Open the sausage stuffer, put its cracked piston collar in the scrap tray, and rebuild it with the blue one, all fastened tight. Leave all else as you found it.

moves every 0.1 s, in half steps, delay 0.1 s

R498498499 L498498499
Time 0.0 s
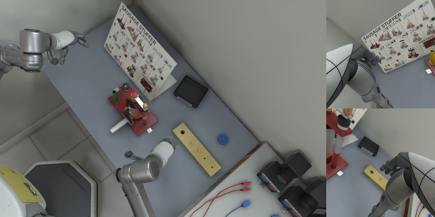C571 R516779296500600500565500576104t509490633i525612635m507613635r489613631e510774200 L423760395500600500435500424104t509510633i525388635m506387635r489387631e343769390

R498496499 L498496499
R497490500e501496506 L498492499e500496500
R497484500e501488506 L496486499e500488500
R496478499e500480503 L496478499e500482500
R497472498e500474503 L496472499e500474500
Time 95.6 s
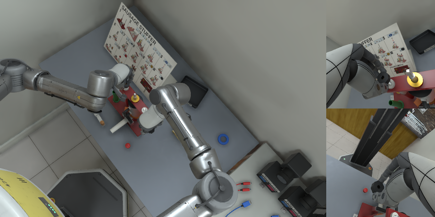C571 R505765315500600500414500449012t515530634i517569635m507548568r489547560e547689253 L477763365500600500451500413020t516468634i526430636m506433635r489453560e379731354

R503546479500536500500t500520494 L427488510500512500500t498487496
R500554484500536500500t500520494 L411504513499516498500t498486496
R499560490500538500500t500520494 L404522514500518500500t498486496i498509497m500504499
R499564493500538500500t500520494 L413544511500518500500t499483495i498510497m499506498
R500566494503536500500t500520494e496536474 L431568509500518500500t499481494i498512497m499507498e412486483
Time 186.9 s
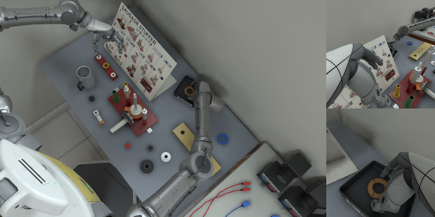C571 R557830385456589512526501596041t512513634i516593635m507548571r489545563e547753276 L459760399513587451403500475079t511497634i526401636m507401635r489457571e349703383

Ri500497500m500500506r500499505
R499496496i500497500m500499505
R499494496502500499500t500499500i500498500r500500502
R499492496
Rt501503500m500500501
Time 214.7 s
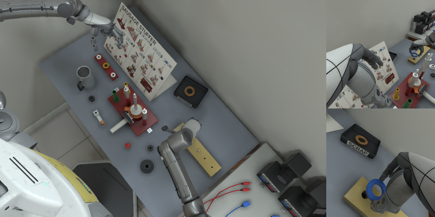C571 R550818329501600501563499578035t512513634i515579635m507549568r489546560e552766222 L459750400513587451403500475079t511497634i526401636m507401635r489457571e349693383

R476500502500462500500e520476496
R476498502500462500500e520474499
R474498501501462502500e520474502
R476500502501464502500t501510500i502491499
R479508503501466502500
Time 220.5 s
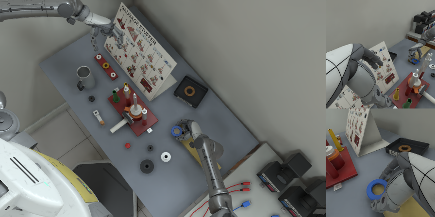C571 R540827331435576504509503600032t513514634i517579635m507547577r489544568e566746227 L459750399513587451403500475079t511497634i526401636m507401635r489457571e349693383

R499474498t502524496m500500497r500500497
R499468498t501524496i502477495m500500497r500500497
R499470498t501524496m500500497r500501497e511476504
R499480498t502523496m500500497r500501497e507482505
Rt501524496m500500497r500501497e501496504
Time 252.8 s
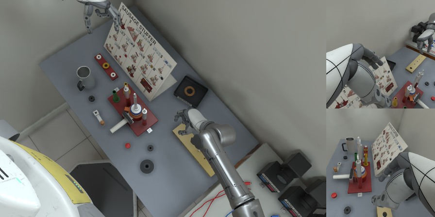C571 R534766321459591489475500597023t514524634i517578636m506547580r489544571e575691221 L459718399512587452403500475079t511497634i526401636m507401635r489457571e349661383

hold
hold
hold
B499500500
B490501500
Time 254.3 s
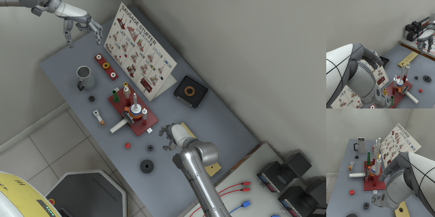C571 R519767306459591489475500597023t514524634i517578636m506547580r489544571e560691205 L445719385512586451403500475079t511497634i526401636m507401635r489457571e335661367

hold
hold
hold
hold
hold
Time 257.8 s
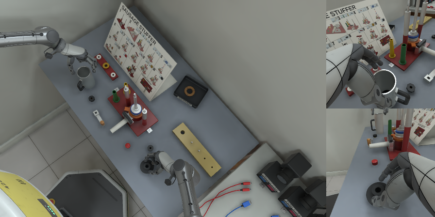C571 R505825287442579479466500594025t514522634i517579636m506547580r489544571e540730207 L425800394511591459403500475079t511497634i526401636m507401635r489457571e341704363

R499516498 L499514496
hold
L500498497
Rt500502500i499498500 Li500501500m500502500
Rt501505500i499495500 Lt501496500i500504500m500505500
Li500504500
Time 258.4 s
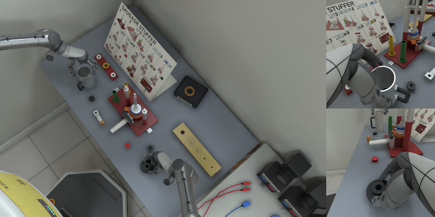C571 R504828287442579479466500594024t514522634i517579636m506547580r489544571e538733209 L425803394511591460403500475079t511497634i526402636m507402635r489457571e342707362

Rt501505500i500494500 Li500505500m500505500
Rt501505500i500499500 Lt501496500i500505500m500505500
Li500505500m500505500
Rt501505500 Lt501496500i500505500m500505500
Rt501505500 Lt501496500i500505500m500505500
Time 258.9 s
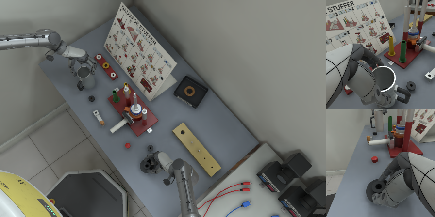C571 R504828287442579479466500594017t515528634i516577636m506547580r489544571e538733209 L425803394511591460403500475066t512491634i526409636m507410635r489457571e342707362

Rt501505500 Lt501496500i500505500m500505500
Rt500502500 Lt500501500i500505500m501500500
Rt500508497i501486497m500500499r500500499 Lt500499500i500501500m500501500
Rt501518494i503476493m501500497r500500497 Lt501488500i499504500m500505499r500500499
Rt503527490i505469489m501500496 Lt502475497i499509498m499511497r500500497
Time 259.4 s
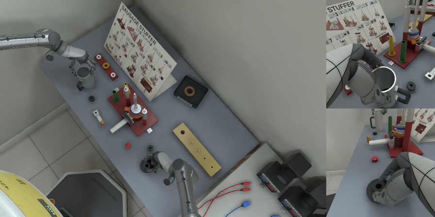C571 R504828287442579479466500594013t515532634i516575636m506547580r489544571e538733209 L425803394511591460403500475061t512490634i526414636m507413636r489457571e342707362

Rt501520494i503479494r500500497 Lt502469495i499514498m499514497
R500496497t501517495i502483496m500500497r500500497 L500494497t502471495r500500497
R499484498t501519494i501481495m500500497r500500497 L500482497t502470494i498516497m500516496r500500497
R499470498t501512497i501487497m500500497r500500497 L502468499t502470494r500500497
R500464497t501512497m500500497r500500497 L500460497t502470494r500500497
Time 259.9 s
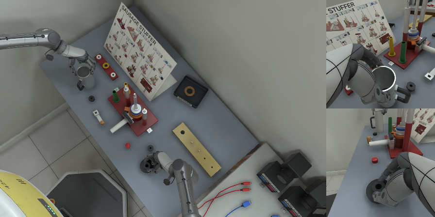C571 R504826287442579479466500594012t515532634i517574636m507547574r489544566e538732208 L425801394511591460403500475057t512487634i526414635m507414635r489456566e342706362

R500464497t501514496i502486496m500500497r500501497 L499462498t502470494i499515498r500499497
R500476497t501517495i502483495m500500497r500501497 L500474497t502470494r500499497
Rt502520493i503480494m500500497 Lt502470494r500499497
Rt502523492i503478493m500501497r500501498 Lt502470495r500499498
Rt503525491i504475492 Lt502470495r500499498
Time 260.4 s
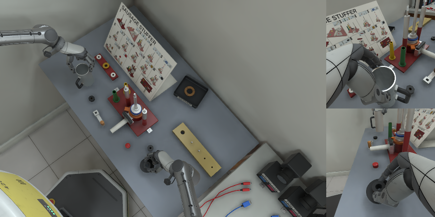C571 R504821287442579479466500594012t515532634i516574635m507547570r489545562e542729205 L425795394511591460403500475057t512487634i526415635m507414635r489455562e339701363

Rt503528490i504472491m500501499r499501499 L500496497t502470495r500498499
Rt503527490m500501499r499501499 L505484493500502500500t502470495
Rt503527490 L514466488500504500500t501470495e506478510
Rt503527490i504473490 L524442482500506500500t501469495e506462516
Rt503527490 L535422476500508500500t501469494
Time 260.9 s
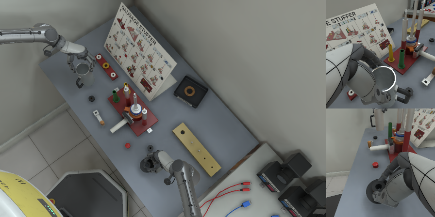C571 R504821287442579479466500594013t516532634i516574636m507549568r488546560e541729205 L427791393510591459403500476057t512488634i526415635m507414635r489453560e339699364

Rt503527490 L541408471500510500500t501469494m500515497
Rt503528490 L544402468500512500500t501469494
Rt503527490 L547398468500512500500t501469494
Rt503527490 L547398468500512500500t501469494e516454515
Rt503528490 L544398468500512500500t501470494e519452516
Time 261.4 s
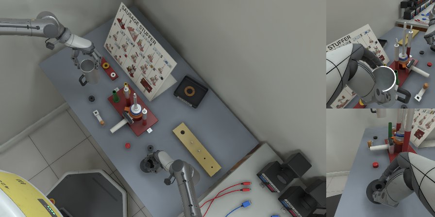C571 R504821287442579479466500594013t515532634i516573635m507549568r488546560e541729205 L438767386506591459401500486057t512487634i526415635m507414635r489453560e339686367

Rt503528490 L545398467499512498500t501470494e523460515
Rt503528490 L545398467497512500500t501470494e524466513
Rt503528490 L548400467498512501500t501470494e530470514
Rt502527490 L553404463500512500500t501470494e533472514
Rt502528490 L560410459499512498500t501470494e545478516
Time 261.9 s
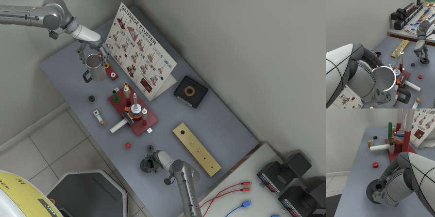C571 R504821287442579479466500594013t515532634i516573635m507549568r488546560e541728206 L451738377501591459400500498057t512487634i526415635m507414635r489453560e345672371

Rt502528490 L569426452499514498500t501470494e558484519
Rt502528490 L580442445500514500500t501470494
Rt502528490 L589464441500512500500t501470494
Rt502528490 L592480438500512500500t501470494
Rt502528490 L589490438499512498500t501470494
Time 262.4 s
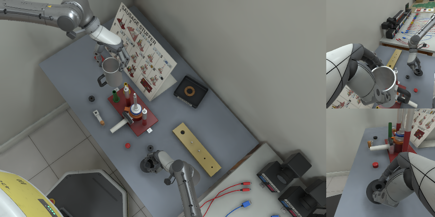C571 R504821287442579479466500594013t515532634i516573635m507549568r488546560e542729205 L470726364496591459400500509057t512487634i526415635m507414635r489453560e359670375

Rt502528490 L583498440499510498500t501470494
R497498497t502528490 L566512452500508500500t501470494e578516502
Rt502528490 L547532466t501470494e557518499
Rt502528490 L523556483500502497500t501470495
Rt502528490 L505578493t501470495
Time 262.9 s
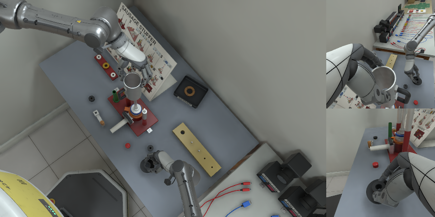C571 R504821287442579479466500594013t515532634i516573635m507549568r488546560e541729205 L489730352492591459401499517057t512487634i526415635m507414635r489453560e379674377

Rt502528490 L496586498t501470495
Rt502528490 L496582498t501470494
Rt502528490 L496564498t501469494
Rt502528490 L499542498t501469494
Rt502528490 L499520498t501469494
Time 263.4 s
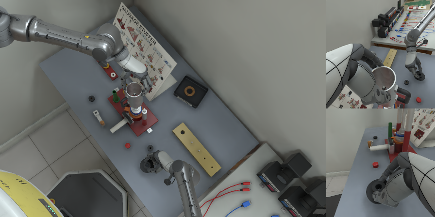C571 R504821287442579479466500594013t515532634i516573635m507549568r488546560e541729205 L489750352493591458401500517057t512487634i526415635m507414635r489453560e381687375

Rt502528490 Lt501470494
Rt502528490 Lt501470494
Rt501528490 Lt501470494
Rt501528490 Lt501470495
Rt501528490 Lt501470495
Rt501528490 Lt501470495
Rt501528490 L496496498t501469494
Rt501528490 Lt501469494i498515498
Rt501528490 Lt501469494
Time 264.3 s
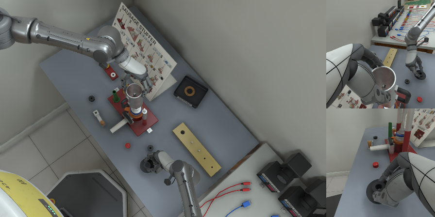C571 R504821287442579479466500594013t515532634i516573635m507549568r488546560e541729205 L489752352493591459401500517057t512488634i526415635m507414635r489453560e381689375

Rt501528490 Lt501469494
Rt501528490 Lt501469494
Rt501528490 L499506498t503456488i497522495m499522493e510500499
Rt501528490 L500518500t504449484i497526494m499525492
Rt501528490 L498528501t505447482i497528493m499528491
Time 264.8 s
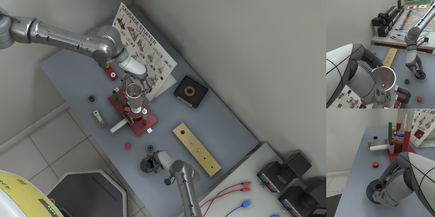C571 R504821287442579479466500594013t515532634i516573635m507549568r488546560e541729205 L488753352493591459401500517057t512487634i526415635m507414635r489453560e381688375

Rt501528490 L497534500t505447482
Rt501528490 L499538498t505447482i497528493
Rt501528490 L499538498t505447482
Rt501528490 L499538498t505447482
Rt501528490 L497536497t505447482
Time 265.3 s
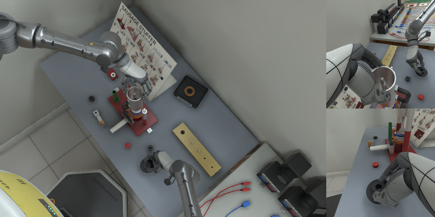C571 R504821287442579479466500594013t515532634i516573635m507549568r488546560e541729205 L489762353493591459401500517056t512487634i526415635m507415635r489453560e383694373

Rt501528490 L497536497t505447482
Rt501528490 L497534500t505447482
Rt501528490 L499530498t505447482
Rt500528490 L499528498t505447482e516514494
Rt500528490 L497528497t505447482
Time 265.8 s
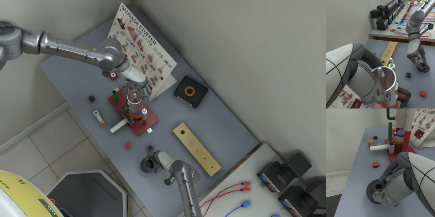C571 R504821287442579479466500594013t515532634i516573635m507549568r488546560e541729205 L489772353493591459401500517056t512487634i526415635m507415635r489453560e384700371

Rt500528490 L497526500t505447482
Rt500528489 L497524497500500503500t505447482
Rt500528489 L499520498t505447482
Rt500528489 L499518498500500500500t504447482
Rt500528490 L496520498t504447481
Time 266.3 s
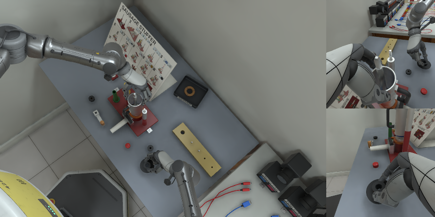C571 R504821287442579479466500594013t516532634i516573635m507549568r488546560e541729205 L489780353492591458401499517056t512487634i526416635m507415635r489453560e387703369

Rt500527490 L496526498t504447482
Rt500527490 L496530498t504447482
Rt500528490 L496532498t504447482
Rt500528490 L495532497t504447482
Rt500528490 L493530495t504447482
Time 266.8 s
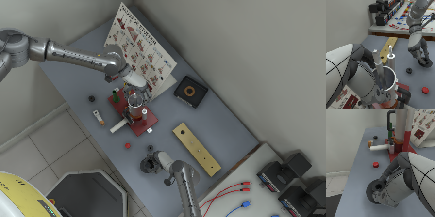C571 R504821286442579479466500594013t516532634i516573635m507549568r488546560e541729205 L489784353493591458401500517056t512487634i526415635m507415635r489453560e388706368

Rt500527490 L493528495t504447482
Rt500528489 L492528496t504447482
Rt500528489 L490532495t506447482
Rt500528489 L490534495t506447482
Rt500528490 L490534495t506447482
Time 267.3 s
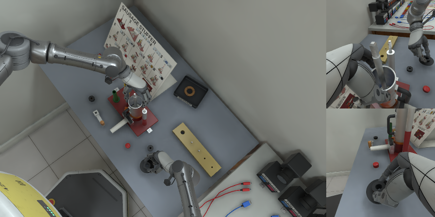C571 R504821286442579480466500594013t516532634i516573635m507549568r488546560e541729206 L489787353493591459401500517056t512487634i526416635m508415635r489453560e388709367

Rt499527490 Lt506447482
Rt499527490 L489528493t506447482
Rt499528490 Lt506446482
Rt499528490 L490522495t506446482
Rt499528490 L490512495t506446482
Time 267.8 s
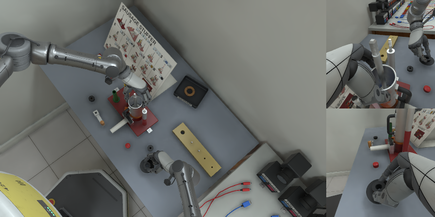C571 R504821286442579480466500594013t516532634i516573635m507549568r488546560e541729206 L489788353494591459401501517056t512487634i526416635m508416634r489453560e388709367

Rt499528489 L493504495t506446482
Rt499528489 L496496498t506447482
Rt499528489 L496494498t502471495i498514498m499514497
Rt499528490 Lt500499500i501500500m500501500e507492502
Rt499527490 Lt500501500i500499500m501500500
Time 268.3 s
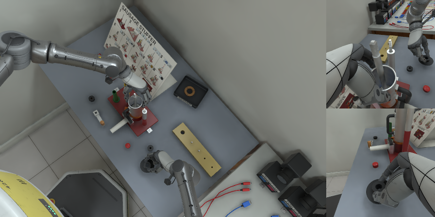C571 R504821287442579479466500594013t516532634i516573635m507549568r488546560e541729205 L489787353493591458401500517057t512488634i526416635m507415635r489453560e388709367

Rt499527490 Lm500499500
Rt499528490 Lt500499500i500499500
Rt499528490 Lt500499500i500499500m500499500
Rt499528490 L499498498t500503499i500495500m500496500
Rt499528490 Lt499506499i499491500m500491500r500502505
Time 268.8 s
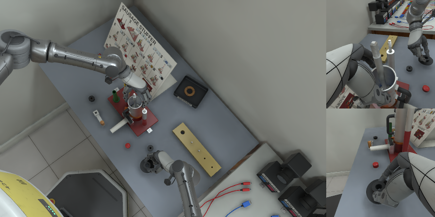C571 R504821287442579479466500594013t516532634i516573635m507549568r488546560e541729205 L489787353493591458401500517061t512490634i527413635m507413635r489453560e388708367

Rt499528489 Lt499506500i499489500m500488500r500503507
Rt499528489 Lt499506500i499490500m500489500r500503507
Rt499528489 Lt500502500i500495500m500495500r500501506
Rt499528489i505473490 Li500499500m499500500
Rt498528490 L499492498i500502500r500500503
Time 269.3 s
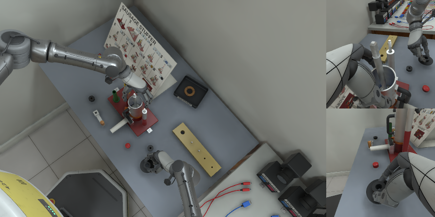C571 R504821287442579479466500594013t516532634i516573635m507549568r488546560e541729205 L489787353493591458401500517082t511497633i526400635m507399635r489457569e388708367

Rt498527490 L499480498m500502500
Rt499527490 L498462501t500500501i500501500
Rt498528490 L498444507
Rt498528490i503473491 L501434517
Rt498528490 L503434529
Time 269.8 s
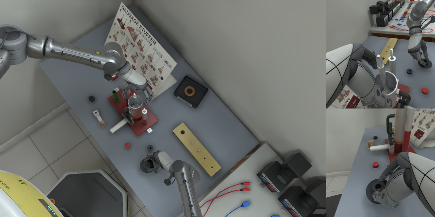C571 R504821287442579479466500594013t516532634i517573635m507549568r488546560e541729205 L489778354493591459401500517080t511497634i526402635m507401635r489457571e386704369

Rt499528490 L505444530
Rt499528489i505473490 L503462521
Rt499528489 L500476513
Rt498528489
Rt499528490 L497496500
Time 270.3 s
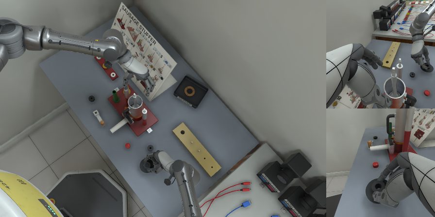C571 R504821287442579479466500594013t516532634i519573636m507549568r488546560e541729205 L490767360493591458401500517079t511497634i526402635m507402635r489457571e386698372

Rt499527490i501473490
Rt499527490
R498492501t499528490 L493498504502498499500t500499500i500503500m500504500e503492503
R496478508t499528490 L486498514503494500500t501495500i500507500m500507500e490490503
R494458518500502500500t499527490e519476510 L472500532506488500500t501492500i500510500m500510500e475492505
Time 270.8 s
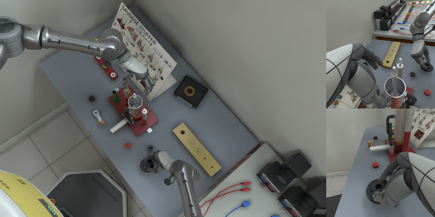C571 R504820287442579479467500594013t516532634i517573635m507549568r488546560e542728205 L489767361493591459401500516077t511496634i525403635m507404635r489457571e386697372

R492438528500504500500t499528490e526464512 L456506548510484499500t502490500i500510500m500506500e457492505
R491420536500504500500t499528490e529456512 L444514561513478500500t501492500i500505500m500505500e446490504
R490408540500504500500t499528490e530452517 L438524569513474500500t500497500i500504500m500504500e444492503
R487402543500504500500t499528490e530448519 L436536570514472501500t500497500
R487402543500506500500t499528490e527448522 L439548567515470503500t500492499i500506499m500505499r500500499
